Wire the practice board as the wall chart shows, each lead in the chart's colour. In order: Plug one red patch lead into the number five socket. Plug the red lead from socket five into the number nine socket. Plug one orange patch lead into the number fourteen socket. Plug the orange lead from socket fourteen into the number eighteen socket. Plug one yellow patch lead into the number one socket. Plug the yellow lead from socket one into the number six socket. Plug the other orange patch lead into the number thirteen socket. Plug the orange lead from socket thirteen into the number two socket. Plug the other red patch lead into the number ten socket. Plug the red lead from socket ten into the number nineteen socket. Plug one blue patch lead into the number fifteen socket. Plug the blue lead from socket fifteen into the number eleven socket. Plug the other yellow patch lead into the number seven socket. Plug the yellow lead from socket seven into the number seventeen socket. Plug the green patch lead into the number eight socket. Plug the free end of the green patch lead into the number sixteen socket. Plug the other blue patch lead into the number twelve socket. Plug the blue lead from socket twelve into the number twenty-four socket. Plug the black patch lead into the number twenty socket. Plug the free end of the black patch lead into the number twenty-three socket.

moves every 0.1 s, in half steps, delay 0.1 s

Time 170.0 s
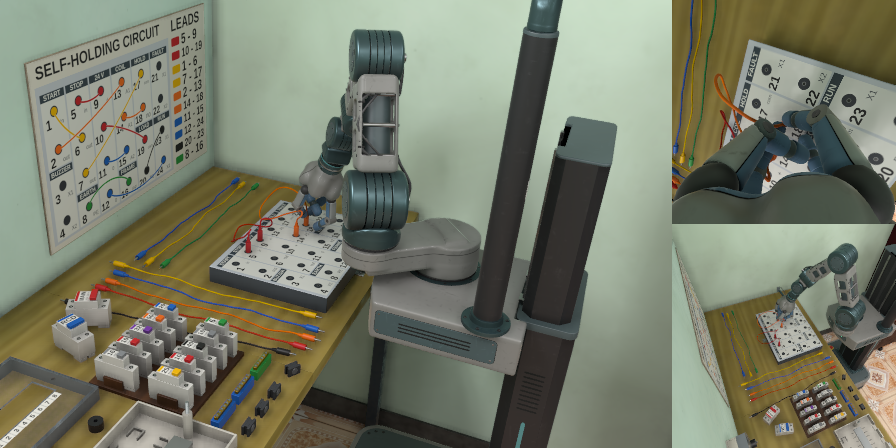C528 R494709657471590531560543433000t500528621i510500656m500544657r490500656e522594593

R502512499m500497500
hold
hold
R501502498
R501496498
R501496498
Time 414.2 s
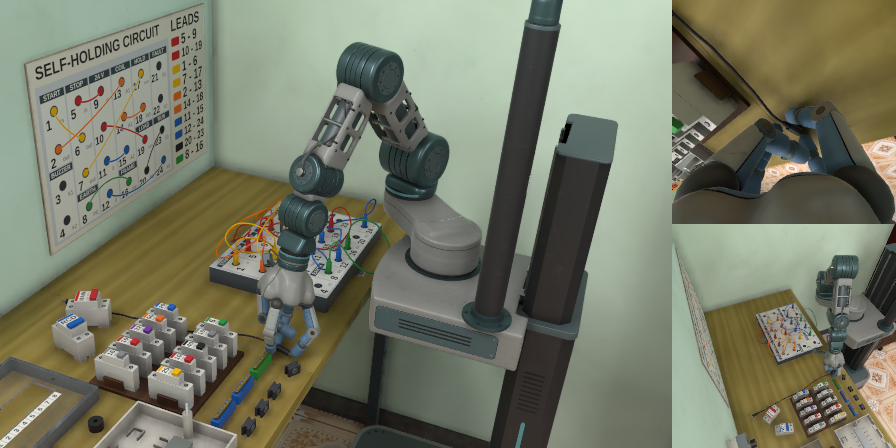C528 R482723544484596478595509470000t500528621i516500657m500545657r484500658e520600587

Rm500503501
Ri489500497m500502501r510500497
Ri486500495m500495501r514500494
Ri487500495m500491501
Ri486500493m500490501r514500493
Ri484500491m500488501r517500491
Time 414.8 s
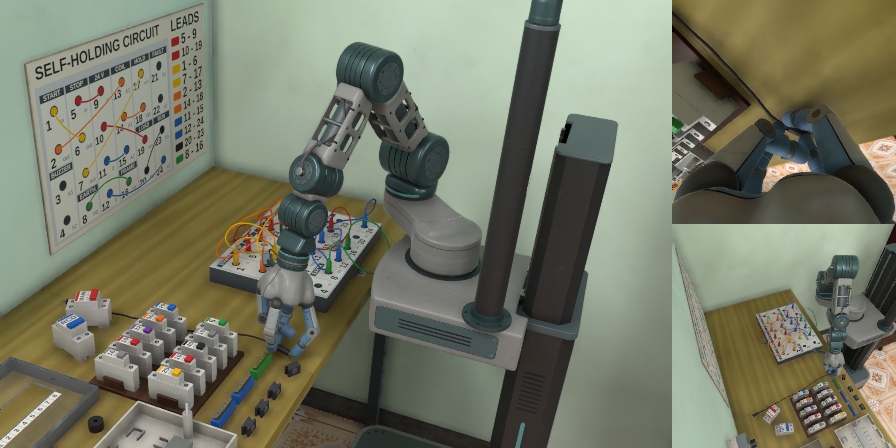C528 R482723544484596478595509470000t500528621i510500656m500544659r489500656e520600588

Rm500486499r517500490
Rm500484496
Rm500486496
Rm500489496
hold
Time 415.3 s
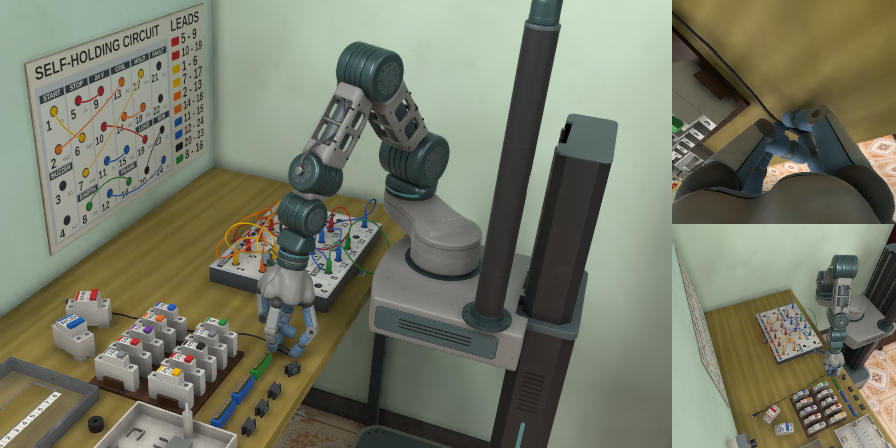C528 R482723544484596477595509470000t500528621i510500656m500543659r490500656e519600588

hold
R499488502504504499500
R500466500509510496500
R502432499513524491500m500499499
R507404498516540486500m500507500
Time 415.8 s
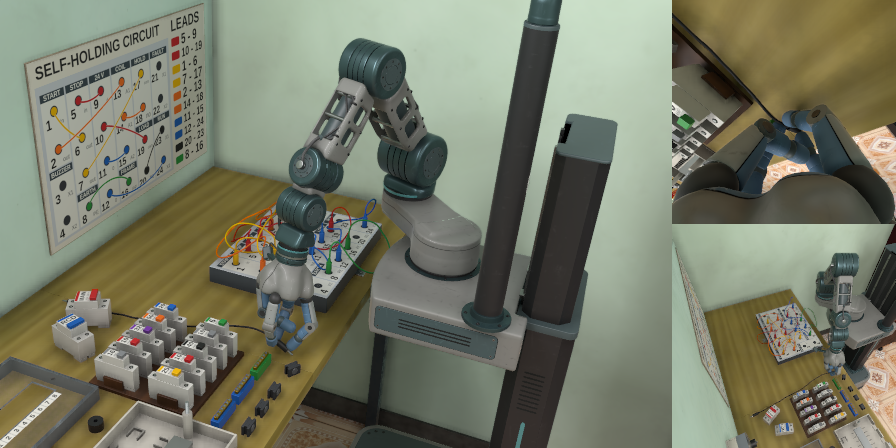C528 R482716544486598484593507463000t500528621i510500656m500535657r490500656e522597589

R510386501515556481500m500513501
R512380501514566479500m500515501
R514376504511572480500m500508501
R515372504508574486500m500498500
R517370505504576491500
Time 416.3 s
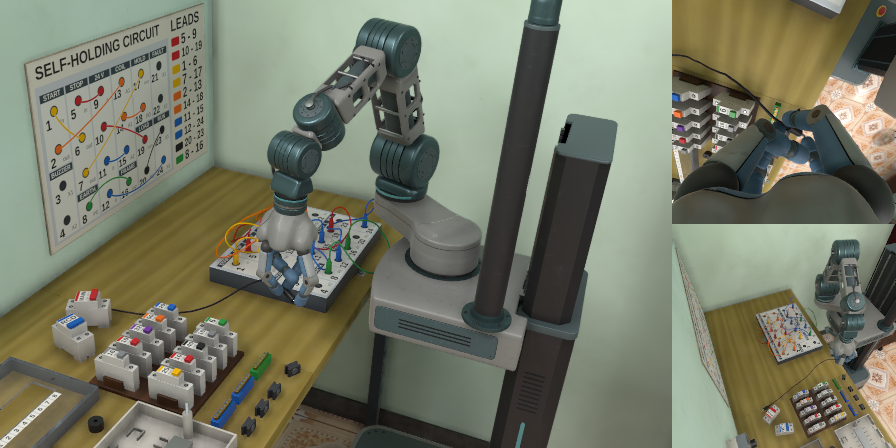C528 R486684545497600499557501418002t500528621i510500656m500549658r490500656e529589597

R521374506502576494500
R534392511501576496500e535492532
R551412520501576496500e542494536
R574442534501576498500
R585472547501576498500
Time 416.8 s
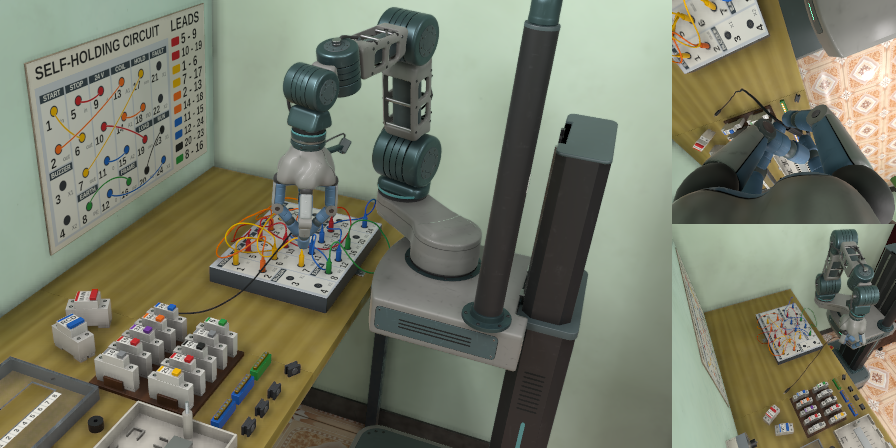C528 R497659550499600500491500400000t500528621i510500656m500544657r490500656e540586608

R576490572501576498500e559494580
R562496595501576498500
R540500614501576498500
R531500626501576498500
R523500630501576498500
